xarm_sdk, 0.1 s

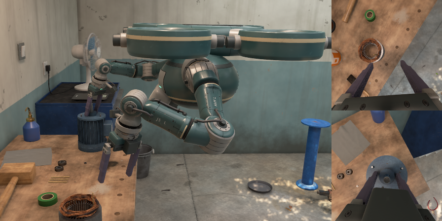R 440 -320 173, 28 -14 -95, -53 -84 -3, 53. L 278 348 178, 24 -19 -95, -80 -59 -8, 80. Camera 201 1247 612, -6 -96 -26, -100 6 2
right.set_servo_cartesian([440.4, -320.4, 172.9, -178.3, -18.1, -32.9])
right.set_gripper_position(566)
left.set_servo_cartesian([277.7, 348.1, 178.3, -175.1, -16.9, -54.9])
left.set_gripper_position(850)

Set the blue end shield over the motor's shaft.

right.set_servo_cartesian([435.7, -318.4, 177.9, -178.2, -18.1, -32.9])
right.set_gripper_position(567)
left.set_servo_cartesian([277.5, 348.0, 178.6, -175.2, -16.8, -54.9])
